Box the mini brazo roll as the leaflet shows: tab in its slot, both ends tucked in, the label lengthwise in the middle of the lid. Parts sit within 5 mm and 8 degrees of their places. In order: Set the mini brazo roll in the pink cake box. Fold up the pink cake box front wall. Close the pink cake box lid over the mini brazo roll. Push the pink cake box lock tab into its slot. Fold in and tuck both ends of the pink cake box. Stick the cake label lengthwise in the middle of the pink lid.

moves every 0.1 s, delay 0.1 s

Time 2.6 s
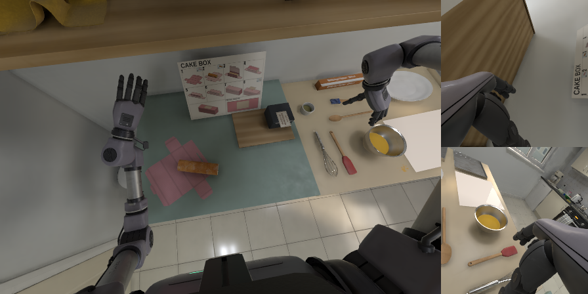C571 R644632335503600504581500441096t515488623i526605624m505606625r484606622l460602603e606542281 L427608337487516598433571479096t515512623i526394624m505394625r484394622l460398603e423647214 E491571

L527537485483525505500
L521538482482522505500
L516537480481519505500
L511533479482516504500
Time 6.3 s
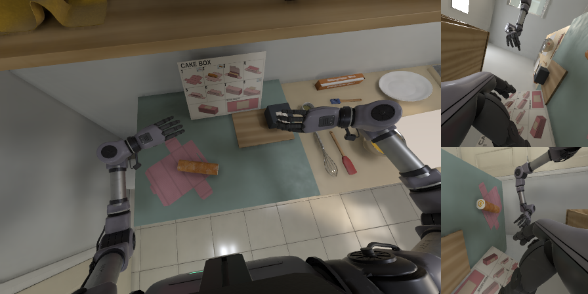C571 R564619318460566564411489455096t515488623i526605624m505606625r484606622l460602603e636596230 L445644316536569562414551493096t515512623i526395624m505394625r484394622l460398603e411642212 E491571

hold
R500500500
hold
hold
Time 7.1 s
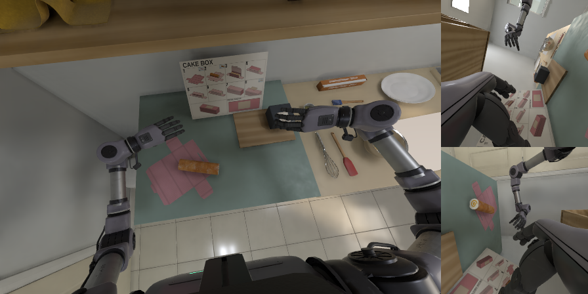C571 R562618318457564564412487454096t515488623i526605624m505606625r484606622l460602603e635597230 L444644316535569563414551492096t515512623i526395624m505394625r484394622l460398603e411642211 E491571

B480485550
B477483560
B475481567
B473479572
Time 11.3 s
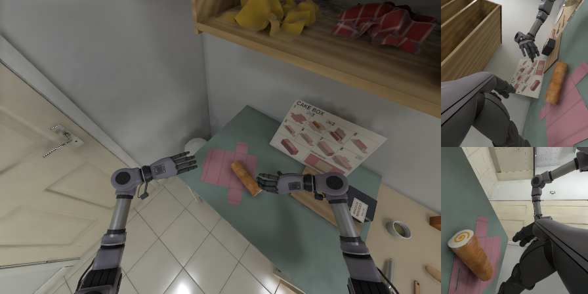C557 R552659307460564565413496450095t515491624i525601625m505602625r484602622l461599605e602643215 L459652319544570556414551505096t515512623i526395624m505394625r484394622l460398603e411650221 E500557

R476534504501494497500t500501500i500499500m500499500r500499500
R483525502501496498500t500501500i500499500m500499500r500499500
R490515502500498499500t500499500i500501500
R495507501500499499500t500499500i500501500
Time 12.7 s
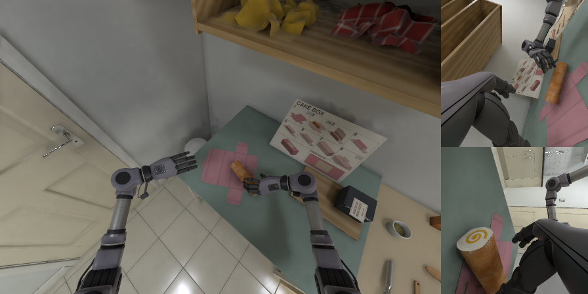C557 R540678312457564563418500443087t515496625i525598626m505599625r485599622l462594607e583652221 L459652319545569557414551505096t515512623i526395624m505394625r484394622l460398603e411650221 E500557

R489524516500500500500t500501499i500498499m500496500r500496500l500499500
R491520513t500503500i500496500m500495500r500495500l501497501
R492516511t500505500i499494500m500495500r500495500l501497501
R494511508t500502500i500498500m500499500r500497500
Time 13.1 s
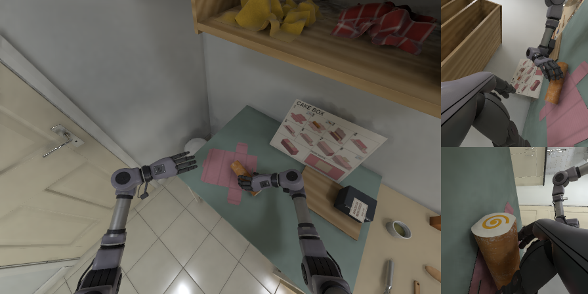C557 R535689319456564563418500443082t515498624i525595625m505595625r485595622l463591608e576652227 L459652319544569557414551505096t515512623i526395624m505394625r484394622l460398603e411650221 E500557

R497506505t500507500i500496500m500499500
R499503502t500502500i500499500m500499500
Rt500504500i500497500m500498500
Rt500499500i500501500
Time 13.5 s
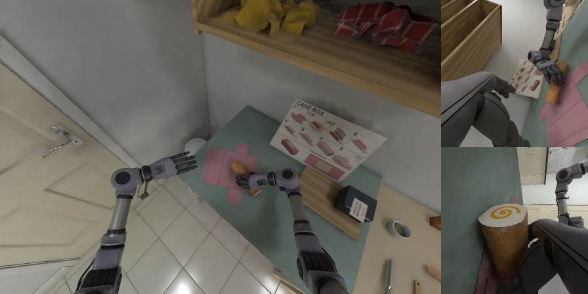C557 R533692322457564563418500443073t515503625i524591625m505593625r485592622l463588609e574652230 L459652319545569557414551505096t515512623i526395624m505394625r484394622l460398603e411650221 E500557

Rt499501500i500498500m500498500r500498500l500499500
Rt499504500i500495500m500495500r500495500l501496500
Rm500495500r500495500l501497500
Rt500504500i500495500m500495500r500495500l500500499
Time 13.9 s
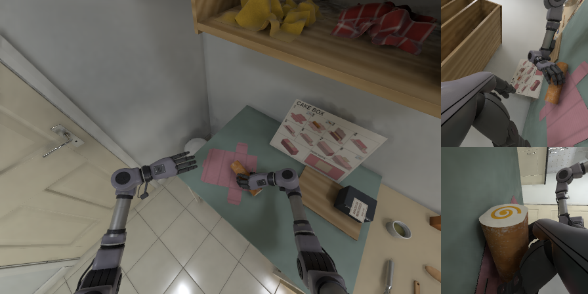C557 R533692322457564563418500443066t515506625i524587625m505588625r485589622l465582611e574652230 L459652319545569556414551505096t515512623i526395624m505394625r484394622l460398603e411650221 E500557

Rt500504500i500495500m500495500r500495500l499503498
Rt500504500i500495500m500495500r500495500l499503498
Rt500504500i500495500m500495500r500495500l499504498
Rt500504500i500495500m500495500r500495500l499504498
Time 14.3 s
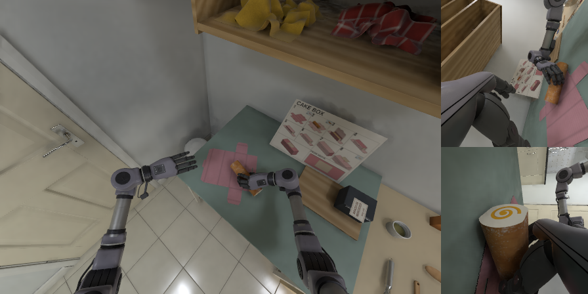C557 R533692321457564563418500443056t515511625i524581625m505582625r486582622l465580611e574652230 L459652319545569556414551505096t515512623i526395624m505394625r484394622l460398603e411650221 E500557

Rt500499500i500501500m500501500r500495500l498508498
Rt501505500i500498500m500499500r500496500
Rt501512499i500495500m500497500
Rt501517498i499492499m500495499
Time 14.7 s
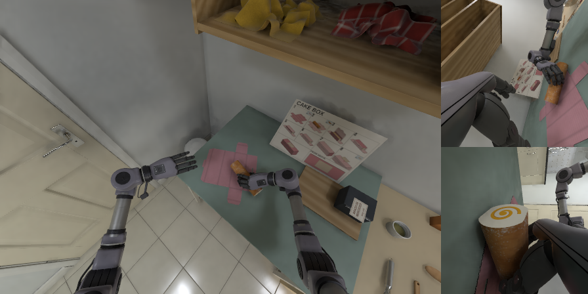C557 R533692321457564563418500443054t515512625i523580625m505582625r487577622l464587610e574652230 L459652319545569556414551505096t515512623i526395624m505394625r484394622l460398603e411650221 E500557

Rt501515498i499492499r500499500
Rt501516498i499490499m500493499r500497500
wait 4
R500494500
R500486501
R498477503
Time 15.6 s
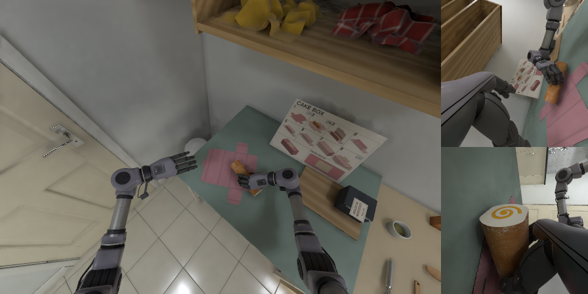C557 R533690321457564563418500443052t515513625i523579626m505581626r487575622l463587610e574652230 L459652319545569556414551505096t515512623i526395624m505394625r484394622l460398603e411650221 E500557

R496471505500501500500
R495478505500507500500
R495489504500514500500
R494495503500517500500
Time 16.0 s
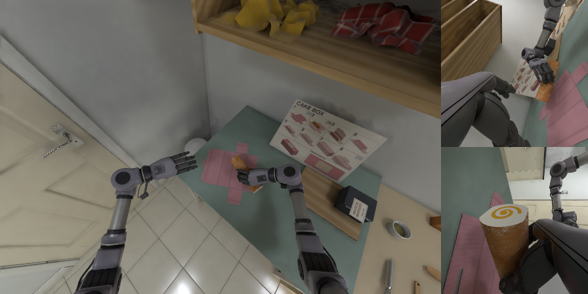C557 R532681323462565566413500450052t515513625i523579626m505581626r487575622l463587610e574652230 L459652319545569557414551505096t515512623i526395624m505394625r484394622l460398603e411650221 E500557

R493495504501516500500
R493495506501516500500
R493496506500517500500t499517498
R492496506500517501500
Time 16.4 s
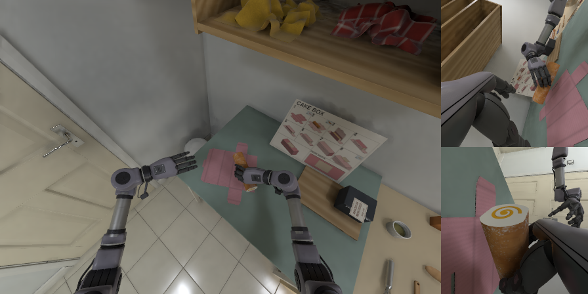C557 R530679326480565574404501474052t515513625i523579626m505581626r487575622l463587610e571655223 L459652319545569556414551505096t515512623i526395624m505394625r484394622l460398603e411650221 E500557

R491497507501516501500
R492497507501516500500
R492497507500517500500
R492496507500516500500
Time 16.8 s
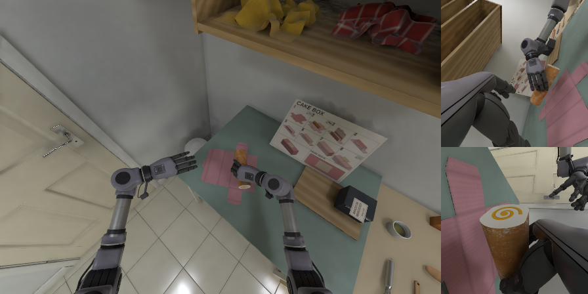C557 R527678329499564576400500499052t514513625i523579626m505581626r487575622l463587610e564657219 L459652319545569556414551505096t515512623i526395624m505394625r484394622l460398603e411650221 E500557

R492496506500515500500
R494497505500511500500
R497498503501507500500
R499498501
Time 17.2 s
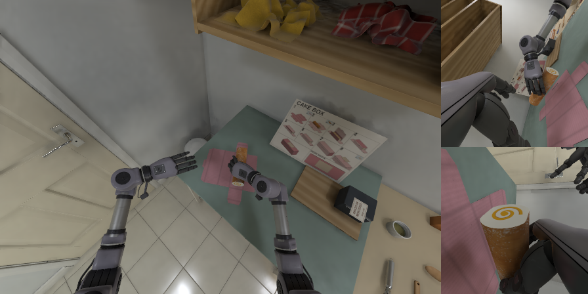C557 R524677332515565575402500519052t514513625i523579626m505581626r487575622l463587610e556657217 L459652319545570556414551505096t515512623i526395624m505394625r484394622l460398603e411650221 E500557

hold
hold
Rt501517498
R500501501
R501505503
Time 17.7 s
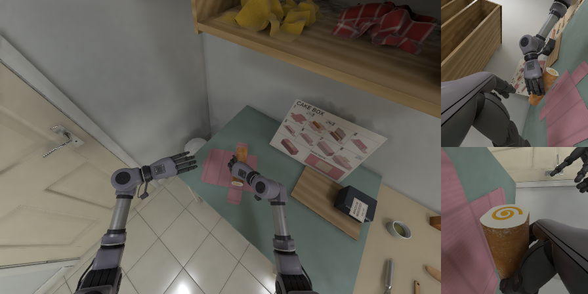C557 R524677332516564575402500521052t514513625i523579626m505581626r487575622l463587610e555658216 L459652319545569556414551505096t515512623i526395624m505394625r484394622l460398603e411650221 E500557

R501511505
R502520507501500499500
R502526508
R501522505
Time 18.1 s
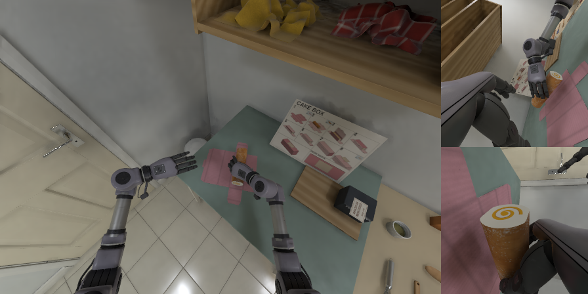C557 R525684334516563576402500521052t514513625i523579626m505581626r487575622l463587610e555657217 L459652319545569556414551505096t515512623i526395624m505394625r484394622l460398603e411650221 E500557

R500516502
R500511500
R500510500
R500506500
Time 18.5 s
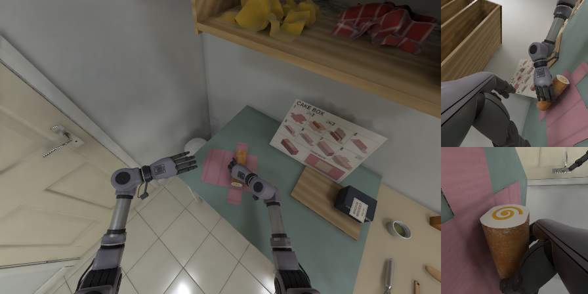C557 R525691335516563576402500521052t514513625i523579626m505581626r487575622l463587610e555657218 L459652319545569556414551505096t515512623i526395624m505394625r484394622l460398603e411650221 E500557

R500503500
R500502500
Rt501513499i500493499m500495499
Rt500504500i500498500m500498500r500499500
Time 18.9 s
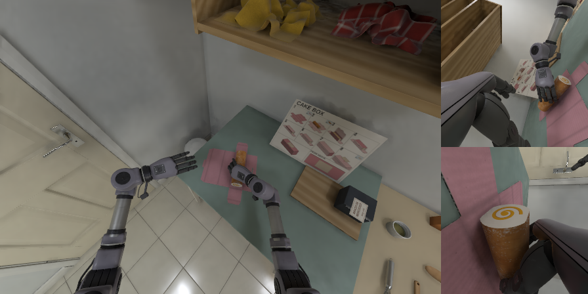C557 R525692335516563576402500521052t514513625i523579626m505581626r487575622l463587610e555657218 L459652319545569556414551505096t515512623i526395624m505394625r484394622l460398603e411650221 E500557

Rt500499500i500501500m500501500r500501500
hold
Ri500501500m500501500r500502500l500502500
Rt500499500i500501500m500501500
Rt500497500i500503500m500503500r500503500l499503499
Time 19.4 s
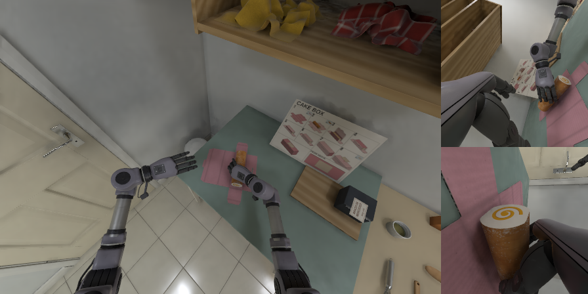C557 R525692335516563576402500521055t514511625i524580626m505582626r487577622l463588609e554657218 L459652319545569556414551505096t515512623i526395624m505394625r484394622l460398603e411650221 E500557

Rt500494500i501507500m500506500r499508500l499506498
Rt500492500i501509500m500509500r499514500l498508497
Rt500491500i501510500m500510500r499514500l498508496
Rt501493500i501508500r499510500
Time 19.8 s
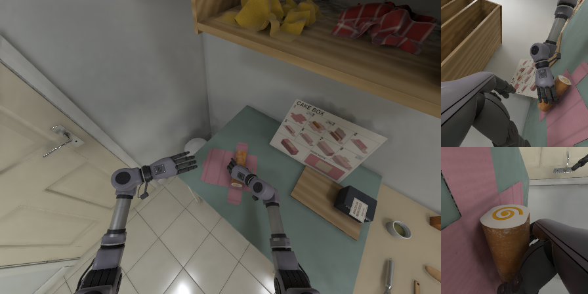C557 R525692335516563576402500521071t514504625i524589626m505590626r485589622l462596606e555657218 L459652319545569556414551505096t515512623i526395624m505394625r484394622l460398603e411650221 E500557

hold
Rl499502499
hold
Rl500501499
hold
Rl500499500
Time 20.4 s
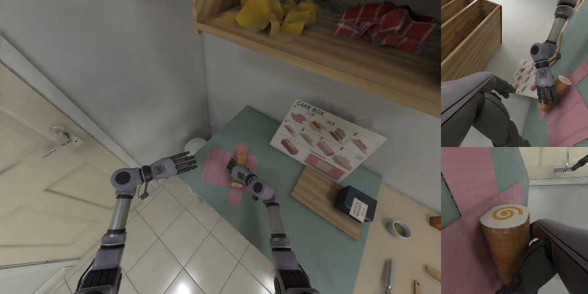C557 R525692335516563576402500521082t515498625i525595626m505595626r485595622l462596606e555657218 L459652319545569556414551505096t515512623i526395624m505394625r484394622l460398603e411650221 E500557

R500499500t500499500i500501500m500502500r500501500l500502499
R500495500l499502499 L503501502499500501500
R500489500t500498500i500502500m500503500r500503500l499504498 L507503503498500501500
R501478501t500496500i500504500m500504500r500505500l499505498 L512504506497501502500
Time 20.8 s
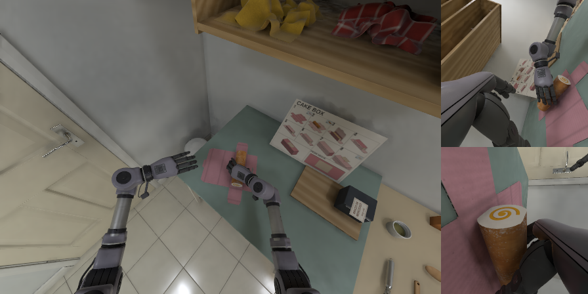C557 R525691335516563576402500521084t515497625i525596626m505597626r485596622l462594607e555657218 L460652319544570556414550505096t515512623i526395624m505394625r484394622l460398603e411650221 E500557

R502471501500501501500t500498500i500502500m500502500r500502500l499504498 L516506509495501503500
R506475504498504503500t500496500i500504500m500504500r500504500l499505498 L518507511494501504500
R510483506495507505500 L519508510494501504500
R513491507493510507500 L520507510494501504500
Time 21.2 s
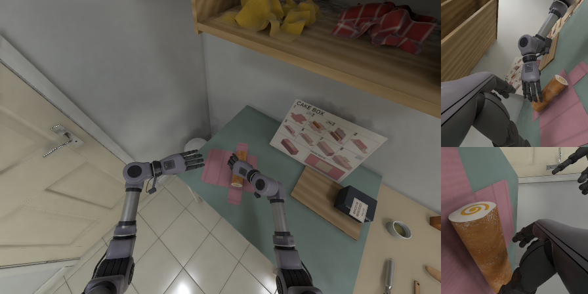C557 R527680336517566573403498525094t515492624i526602626m505601626r484601622l461597606e556657219 L467656323541576550411546502096t515512623i526395624m505394625r484394622l460398603e418651227 E500557

R513498507492512508500t500499500i500501500m500502500r500502499l499503499 L520507510494501504500
R514500507491513509500t500499500 L519508510494502503500
R516500508491513509500t500499500r500501500 L519508511494502503500
R516501508491513509500 L520508511494501504500
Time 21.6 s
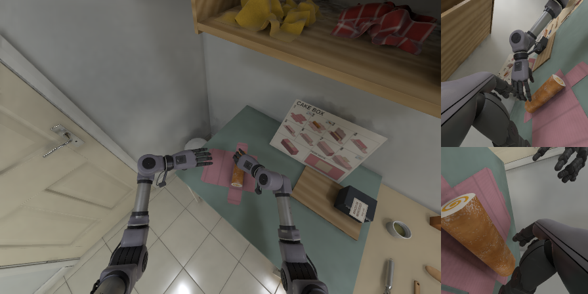C557 R533679339521577561410490543096t515491624i526602626m505604626r484604621l461600604e560656224 L475660327538583541409542500096t515512623i526395624m505394625r484394622l460398603e427650235 E500557

R517501508491513509500t500499499i500502499m500501499r500501500l500501500 L520508511494501504500
R517501508492513509500t500499500 L519508511494501504500
R517501508491513509500i500503499m500501500 L520507511494501504500
R516501508491512509500 L520507510494501504500
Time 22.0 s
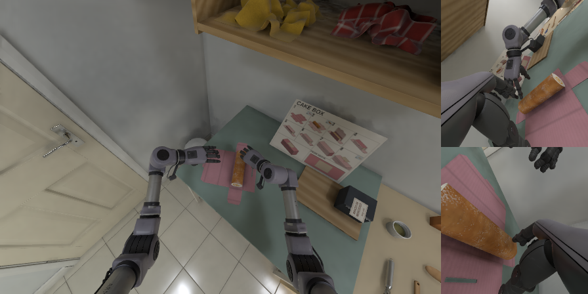C557 R541680342520587546422486561096t515489623i525600626m505604625r484605622l461600604e566654229 L484663332533588533407536498096t515512623i526395624m505394625r484394622l460398603e436648243 E500557

R517501508491513509500 L520508511494501504500
R517501508491513509500t500499500m500501500r500501500l500502499 L519508511494501504500
R516501508492513509500i500502499 L519508511494501504500
R516501508492512509500t500499500i500502499 L519508511494501503500
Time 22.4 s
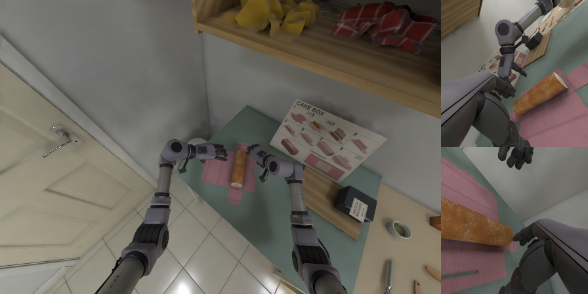C557 R548681345514594529438485577096t515489623i526603625m505605625r484606622l461601604e570650235 L493667336528593523405530497096t515512623i526395624m505394625r484394622l460398603e443644250 E500557

R515501507492511508500 L519508511494501503500
R512501505494509506500 L519507510495501504500
R507500504496506504500 L518507509495501504500
R503500502 L513505507496501503500
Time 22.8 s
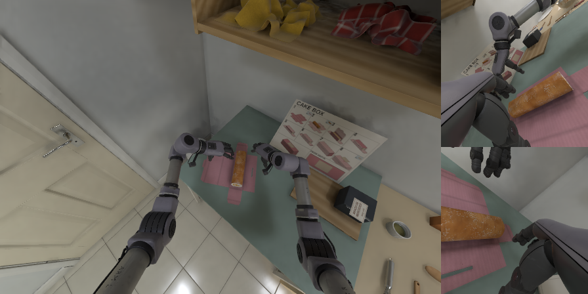C557 R553682347507598518452488587096t515488623i525601626m505606625r484606622l460602603e574647240 L501671340523596515403524496096t515512623i526395624m505394625r484394622l460398603e449637258 E500557

L508503505
hold
R500500499 L501501500500500500500
hold
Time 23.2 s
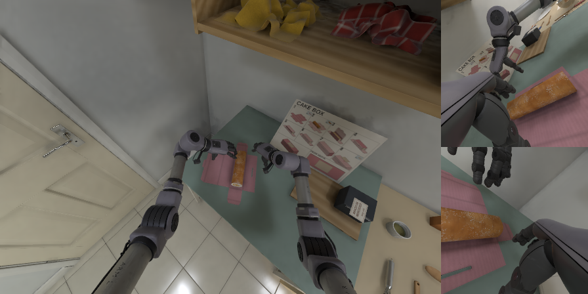C557 R554682347507598517453488588096t515488623i525601626m505606625r484606622l460602603e575647241 L504672342521597512403522496096t515512623i526395624m505394625r484394622l460398603e452633263 E500557

L500500500
hold
Rm500494500r500499500
Rm500474495r502478501l502493503
Rm500449476r504447486l507465505
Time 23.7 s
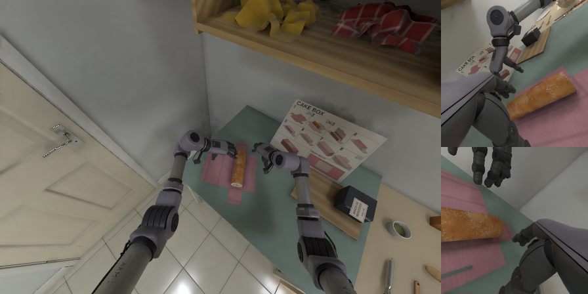C557 R554682347507598517453488588096t515488623i525601626m505601625r484604622l460601604e575647241 L504672342521597512403522496096t515512623i526395624m505394625r484394622l460398603e452633263 E500557

Rm500449455r504442460l512441485
Rm500471461r502463447l510450459
Rm500491480r500488462l504475457
Rm500498493
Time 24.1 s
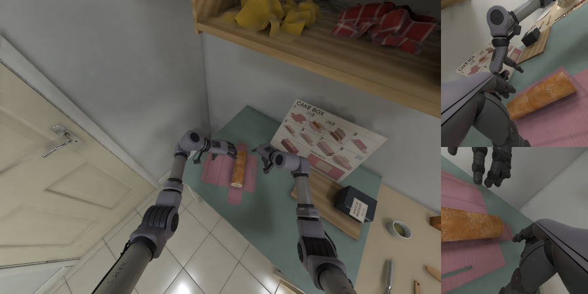C557 R554682347507598517453488588069t515489623i525601626m505545581r489540575l473537577e575647241 L504672342521597512403522496096t515512623i526395624m505394625r484394622l460398603e452633263 E500557

Rm500499495r500500496l500501491
Rl500501495
hold
Rm500500499
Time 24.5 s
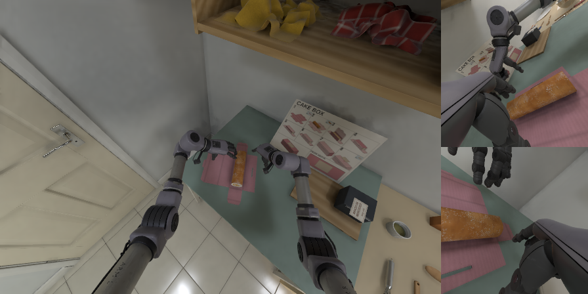C557 R554682347507598517453488588069t515488623i525601626m505543575r489540566l473538560e575647241 L504672342521597512403522496096t515512623i526395624m505394625r484394622l460398603e452633263 E500557

Lt507496501i500497499m500499500
Lt537473501i501491496m500491499r500496499l500499500
Lt557443487i503476486m500474493r499486495l499495497
Lt548420466i503470479m500467487r497472485l498490493
Lt507415454i503473478m500471484r497470480l496483485
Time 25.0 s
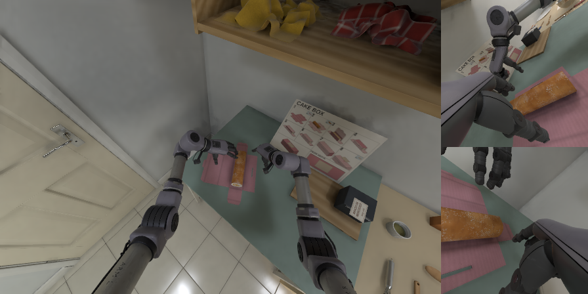C557 R554682347507598517453488588069t515488623i525601626m505544574r489540566l473538560e575647241 L504672342521597512403522496087t555485623i527385620m505381624r483388620l460397603e452633263 E500557

Lt484442466i502482482m500483488l496484484
Lt481473484i501495495m500491491r499491492l499494494
Lt488492497i500498497m500498498l499497497
Lt495503506i499507507m500529517r501512510l500501501
